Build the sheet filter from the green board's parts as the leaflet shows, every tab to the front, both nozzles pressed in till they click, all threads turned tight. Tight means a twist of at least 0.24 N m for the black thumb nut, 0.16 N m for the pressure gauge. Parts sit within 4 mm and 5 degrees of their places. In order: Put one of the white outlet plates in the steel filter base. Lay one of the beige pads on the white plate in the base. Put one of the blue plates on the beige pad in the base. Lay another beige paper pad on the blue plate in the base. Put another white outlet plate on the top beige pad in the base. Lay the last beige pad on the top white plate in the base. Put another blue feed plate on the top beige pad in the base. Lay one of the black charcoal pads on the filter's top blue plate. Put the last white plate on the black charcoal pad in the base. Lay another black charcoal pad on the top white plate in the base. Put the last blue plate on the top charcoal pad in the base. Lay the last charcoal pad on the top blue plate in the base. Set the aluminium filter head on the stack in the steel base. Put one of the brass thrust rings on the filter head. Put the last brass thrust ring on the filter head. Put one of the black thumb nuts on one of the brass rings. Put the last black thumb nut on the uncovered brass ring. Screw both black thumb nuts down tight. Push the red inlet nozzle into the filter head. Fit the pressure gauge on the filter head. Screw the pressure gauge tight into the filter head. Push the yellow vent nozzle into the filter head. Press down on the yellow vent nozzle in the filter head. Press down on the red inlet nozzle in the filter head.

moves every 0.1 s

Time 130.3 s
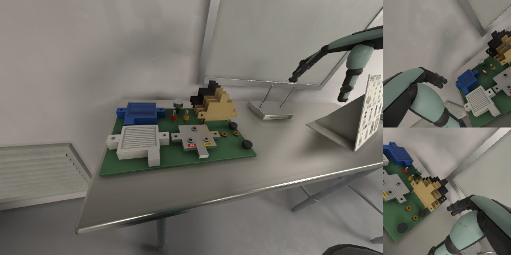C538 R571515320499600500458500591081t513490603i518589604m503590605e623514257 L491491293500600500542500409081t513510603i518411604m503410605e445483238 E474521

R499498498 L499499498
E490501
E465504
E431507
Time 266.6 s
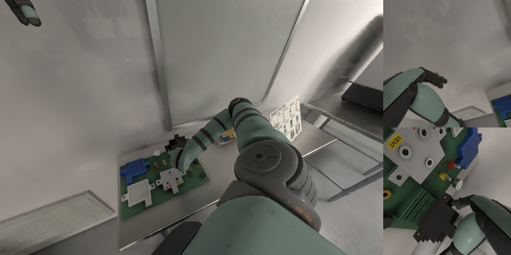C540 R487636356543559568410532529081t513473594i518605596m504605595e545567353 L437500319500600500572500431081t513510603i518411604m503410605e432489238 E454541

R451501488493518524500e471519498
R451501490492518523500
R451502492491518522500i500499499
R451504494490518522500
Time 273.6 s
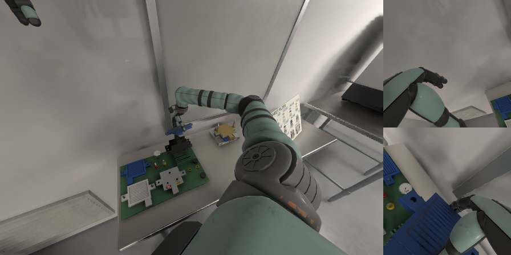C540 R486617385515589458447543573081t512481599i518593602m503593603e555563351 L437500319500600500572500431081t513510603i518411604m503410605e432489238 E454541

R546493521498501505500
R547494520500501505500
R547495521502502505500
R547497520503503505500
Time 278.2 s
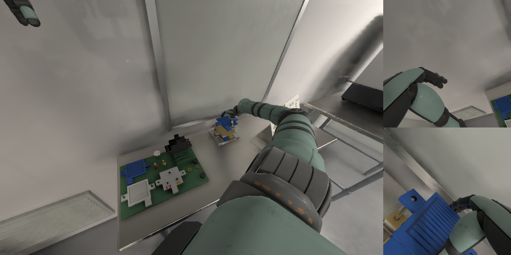C540 R560635423495600502459496591081t513480599i518592602m504592604e586567335 L436500319500600500572500431081t513510603i518411604m503410605e431489238 E454541

Ri499473504
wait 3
R499501498501500499500
R499505498
R499513498500500499500
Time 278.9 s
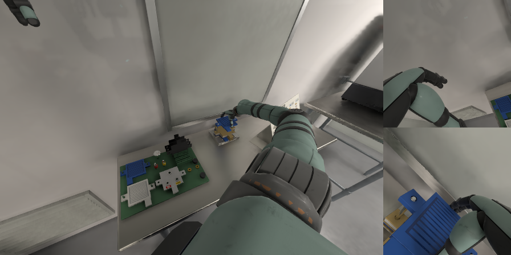C540 R560637423495600503459496591081t513480599i518592602m504592604e586567335 L436500319500600500572500431081t513510603i518411604m503410605e431489238 E454541

R500519499
R500522499
R499522498
R499519498
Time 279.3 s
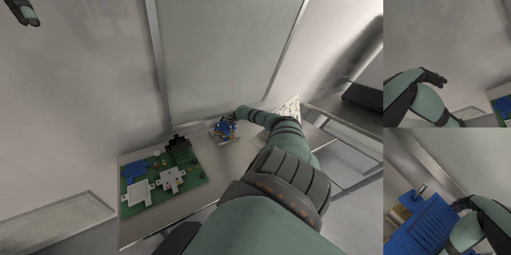C540 R560647423496600502459496591081t513480599i518592602m504592604e582575335 L436500319500600500572500431081t513510603i518411604m503410605e431489238 E454541

R499515499
R500509499
R500504499t502516505i500480504m500490501
Rt499505502i500493502m500496501
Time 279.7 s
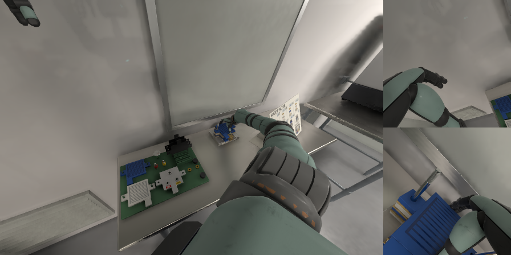C540 R560652424496600502459496591081t513480599i518592602m504591604e580580335 L436500319500600500572500431081t513510603i518411604m503410605e431489238 E454541

Rt500499500i500501500m500501500
Rt499499499i500501499m500501499
Rt498499499i500501499m500502499
Rt500498498i500502498m500502498
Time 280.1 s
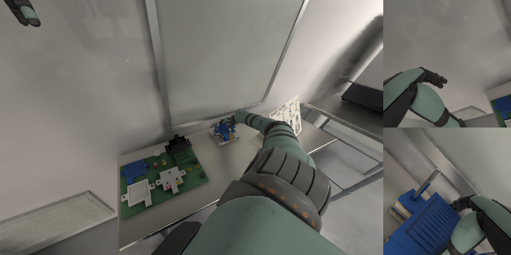C540 R560652424496600502459496591081t513477597i518594601m504594603e579580336 L436500319500600500572500431081t513510603i518411604m503410605e431489239 E454541

Rt501496496i500506496m500507495
Rt498494495i499510494m500511493
Rt497494494
Rt499498498i500505497
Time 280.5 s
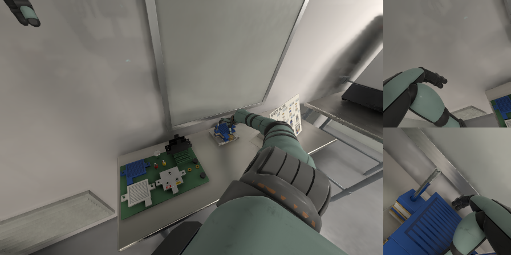C540 R560652424496600502459496591081t512471591i517603595m504604596e579580335 L436500319500600500572500431081t513510603i518411604m503410605e431489238 E454541

Rt501501501
Rt501503502i500501499
hold
hold
hold
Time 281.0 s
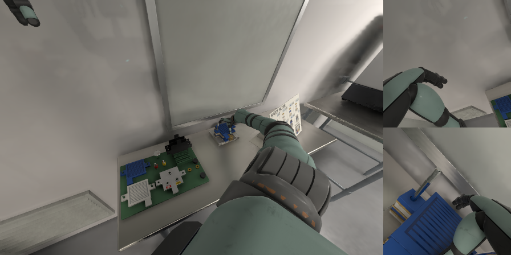C540 R560652424496600502459496591081t513473593i518605594m504605596e580580335 L436500319500600500572500431081t513510603i518411604m503410605e431489238 E454541

R500492498
R500485498
R500473498
R500464498t500501501i500498502m500497502
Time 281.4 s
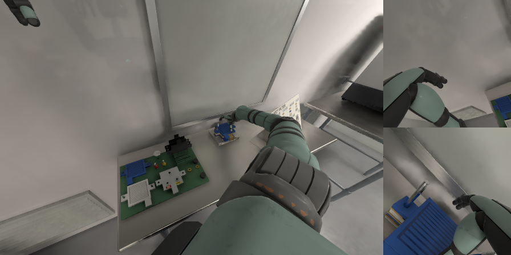C540 R560644423496600502460496591081t513474593i518605594m504605596e583575335 L436500319500600500572500431081t513510603i518411604m503410605e431489238 E454541

R499460498t500506505i500493506m500491506
R498459496500498500500t500510507i500489508m500488508
R492462485498489498500t500510506i500486508m500488507e511469496
R484467474496480497500t500508504i500485506m500488504
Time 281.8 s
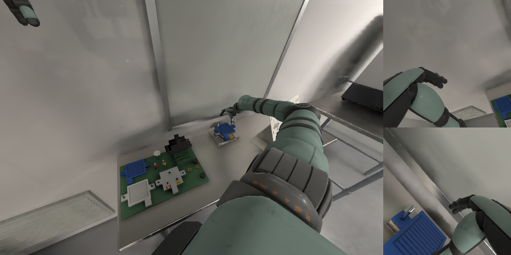C540 R558628420499600501450499586081t513483600i518593602m504592604e588561334 L436500319500600500572500431081t513510603i518411604m503410605e431489238 E454541

R478475468496473496500t500505503i500486504m500488502
R474483465495469496500t500504503i500490502m500489501
R473489466494469496500t500505503i500492501m500489501
R472492469495468495500t500508502i500489500m500487500
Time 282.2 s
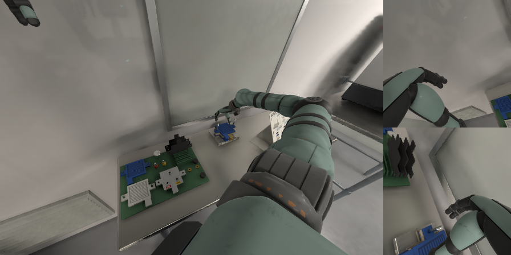C540 R548622407506600495421508561080t512488603i517580605m504580605e591555332 L436500319500600500572500431081t513510603i518411604m503410605e431489238 E454541

R471494471495468495500t500512502i500488500m500488500
R470495472494468495500t500511501i500489500m500488500
R469497473494468495500t500513500i500488500m500488500
R468497474495468495500t500512500i500488500m500488500
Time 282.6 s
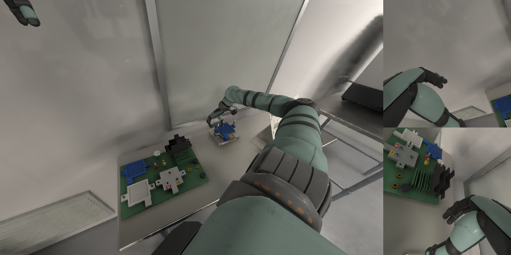C540 R534621394519598494402520510048t513504605i517564605m504563605e587558335 L436500319500600500572500431081t513510603i518411604m503410605e431489238 E454541

R467498475495468496500t500511500i500488500m500488500
R467498477494469495500t500512500i500495500m500495500
R467499479495469495500t500511500i500495500m500496500
R466500480495468495500t500511500
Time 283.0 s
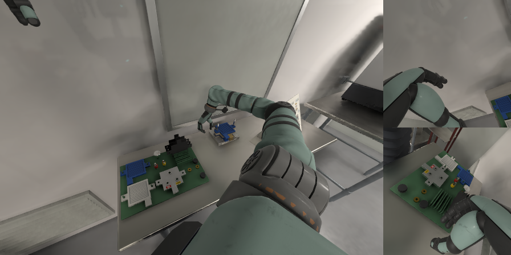C540 R520621384529596498411526463026t513517605i517555606m504555605e577564342 L436500319500600500572500431081t513510603i518411604m503410605e431489238 E454541

R466501481495469495500t500503500i500498500
R465501482495469495500t501508498i500493498m500496498
R465502483495469495500t500502500i500499500m500499500
R465503485496469495500t500504500
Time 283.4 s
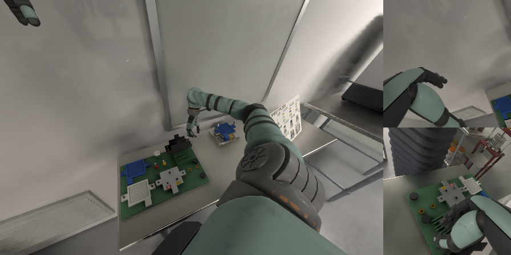C540 R505623377535593506441527424016t513523604i517551605m504552605e560570349 L437500319500600500572500431081t513510603i518411604m503410605e432489238 E454541

R464503487496469495500t500501500i500501500
R464504488495469494500t501513496i500493497m500496498
R464506489496469494500t500502500i500501500m500501500
R463507491496470495500
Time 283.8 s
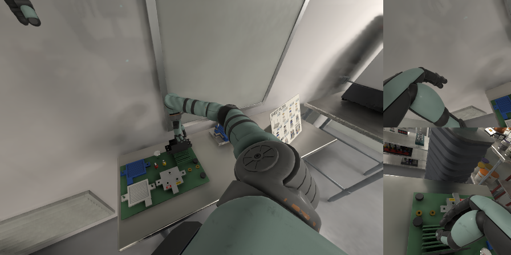C540 R490626374538591517485524404009t513529603i518550604m504552605e537573352 L437500319500600500572500431081t513510603i518411604m503410605e432489238 E454541

R462509492496470495500e442500495
R462511494496469495500e438496491
R465516498496471495500
R469519500497475496500
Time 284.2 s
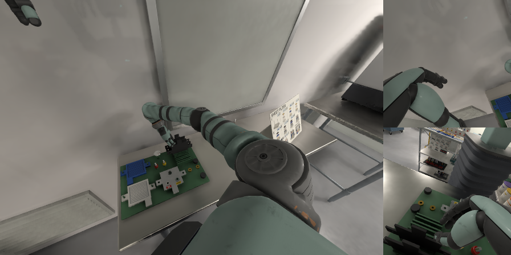C540 R474633373535590527530516406015t513526604i517553605m504554605e511573347 L437500319500600500572500431081t513510603i518411604m503410605e432488238 E454541

R481516498499484498500
R494511497500493499500
R500505498
hold
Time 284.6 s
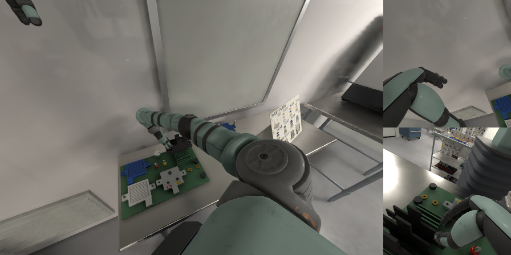C540 R470638373533590529540514410015t513526604i517553605m504554605e500577341 L437500319500600500572500431081t513510603i518411604m503410605e433488238 E454541

hold
hold
R502501498
R503505498
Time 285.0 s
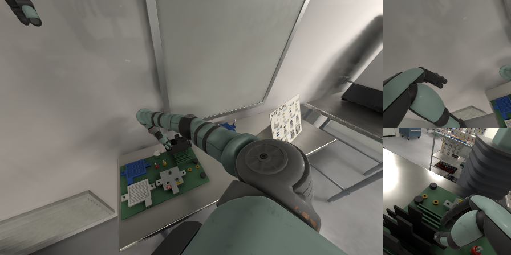C540 R470639373533590529540515410015t513526604i517553605m504554605e500577340 L437500319500600500572500431081t513510603i518411604m503410605e432489238 E454541

R504508499
R505510500
R506510500500499501500
R505509499
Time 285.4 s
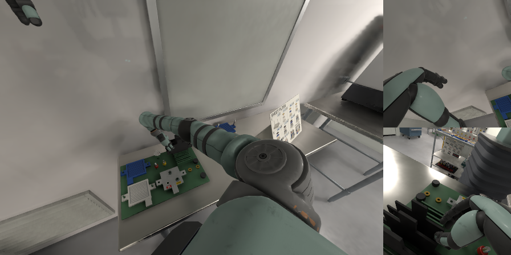C540 R472644374532590530541515410015t513526604i517553605m504554605e500580339 L437500319500600500572500431081t513510603i518411604m503410605e433489238 E454541

R504506499
R502502498
R501499498
R501498498
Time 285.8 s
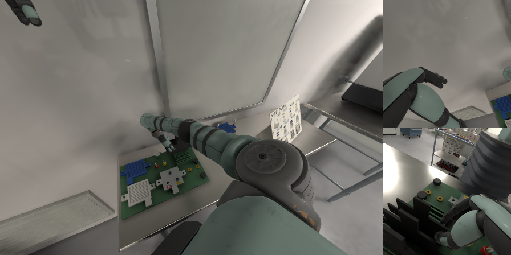C540 R473646374532590530541515410015t513526604i517553605m504554605e499581338 L437500319500600500572500431081t513510603i518411604m503410605e432489238 E454541

hold
Rt500502500i500498500m500497500
Rt500504500i500496500m500495500
Ri500495500m500495500
Rt500504500i500495500m500495500
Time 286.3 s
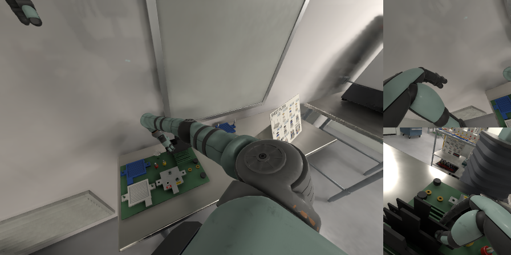C540 R473646375532590530541515410009t513529604i517550605m504550605e499581338 L437500319500600500572500431081t513510603i518411604m503410605e432489238 E454541

Rt500503500i500495500m500495500
Rt500503500i500495500m500495500
Rt500504500i500495500m500495500
Rt500502499i500498499m500499499
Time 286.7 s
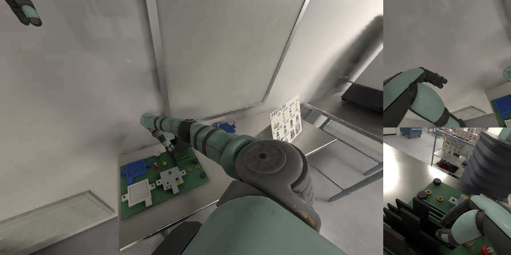C540 R473646375532590530541515410002t513531605i518545606m504546606e499581338 L437500319500600500572500431081t513510603i518411604m503410605e432489238 E454541

Rt501508497i500496498m500498498
Rt501513495i500494496m500497497
Rt501513495i499493497m500496498
Rm500495498
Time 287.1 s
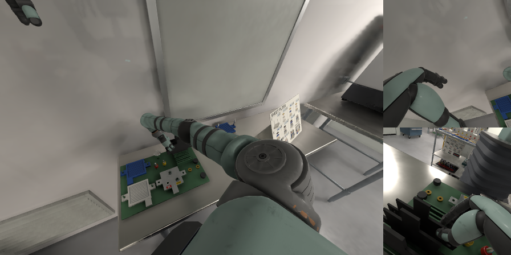C540 R473646375532590530541515410000t513532604i518544605m504545605e499581338 L437500319500600500572500431081t513510603i518411604m503410605e432489238 E454541

hold
Ri500492497
hold
hold
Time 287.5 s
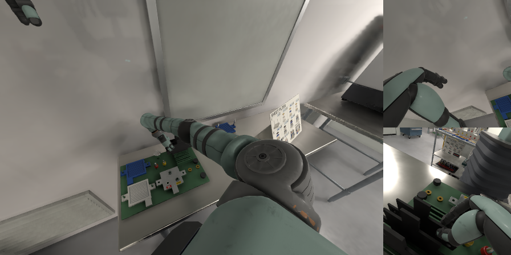C540 R473646375532590530541515410000t513532604i518544605m504545605e499581338 L437500319500600500572500431081t513510603i518411604m503410605e432489238 E454541

hold
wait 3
R501492497
R501485497
R502475497501500500500
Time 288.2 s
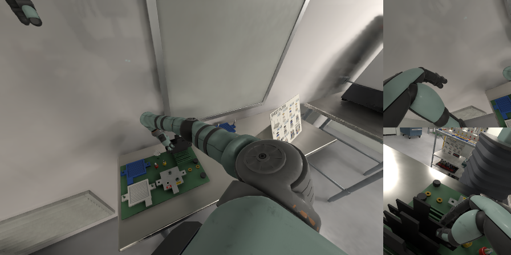C540 R473643374532590530541515410000t513532604i518544605m504545605e502580340 L437500319500600500572500431081t513510603i518411604m503410605e433489238 E454541

R504468495e521482517
R511469491503501501500e529474523
R518474486504501502500e537474522
R526477483506501503500e544481518
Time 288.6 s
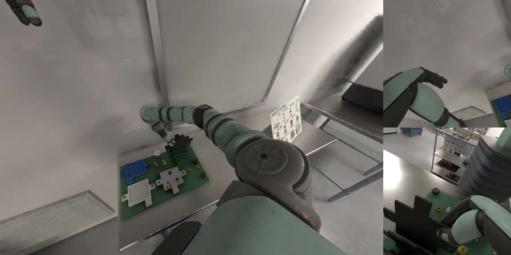C540 R477631371531589534540520411000t513533604i518544605m504545605e516570350 L437500319500600500572500431081t513510603i518411604m503410605e433488238 E454541

R533479484509501504500
R540482487512501506500
R546484491515502507500
R549487495517502507500
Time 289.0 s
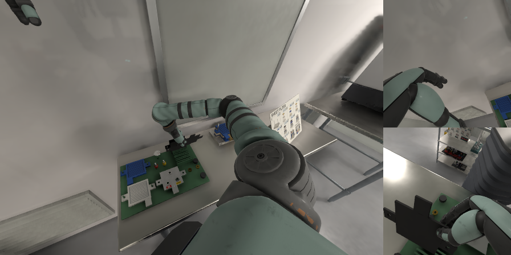C540 R494623366523583550537541416000t513533604i518544605m504545605e542564354 L437500319500600500572500431081t513510603i518411604m503410605e432489238 E454541

R551489499519502508500
R552492505520502509500e564489483
R551494510521502509500e561485478
R549497514522502509500
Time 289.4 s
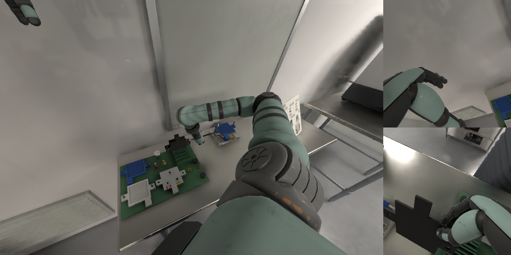C540 R516619370514567573527569432000t513533604i518544605m504545605e569557347 L437500319500600500572500431081t513510603i518411604m503410605e432489238 E454541

R546498517521502509500
R541500520520501508500
R537501523520500508500
R535503526519500508500
